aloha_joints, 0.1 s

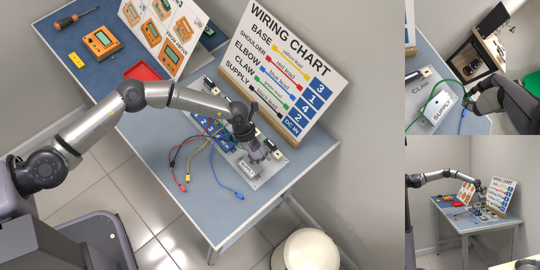R joints 123 62 -90 61 29 -48 57, -46 -725 137, 0 1 -100, -94 -34 0, 2, tips 13 29 104, 14 50 105, 6 37 53, -8 36 47. Torso joints 811. Base. Camera -394 -377 1286, 38 -18 -91, -38 -93 2
[2.141, 1.090, -1.570, 1.068, 0.512, -0.839, 1.001, 0.02, 0.013, 0.029, 0.104, 0.014, 0.050, 0.105, 0.006, 0.037, 0.053, -0.008, 0.036, 0.047, 0.811, 0.000, 0.000, 0.000]

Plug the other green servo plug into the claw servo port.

[2.149, 1.145, -1.552, 1.008, 0.622, -0.639, 1.141, 0.00, 0.014, 0.039, 0.101, 0.015, 0.041, 0.102, 0.006, 0.037, 0.054, -0.008, 0.036, 0.047, 0.811, 0.000, 0.000, 0.000]
